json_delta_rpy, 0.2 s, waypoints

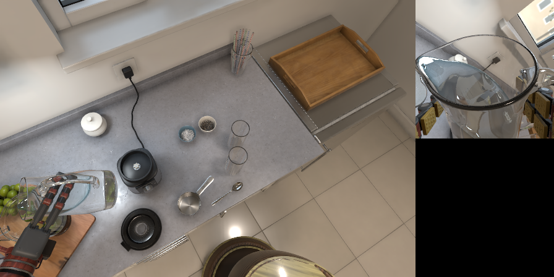R 725 -147 275, 19 -92 -35, -49 -40 77, 105. Camera 339 -102 964, 7 -39 -92, -96 -27 4

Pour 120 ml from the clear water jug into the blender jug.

{"arm": {"position": {"x": 3.0, "y": 3.9, "z": 0.1}, "rotation": {"roll": -3.2, "pitch": 4.9, "yaw": 0.0}, "grip": 0.73}}
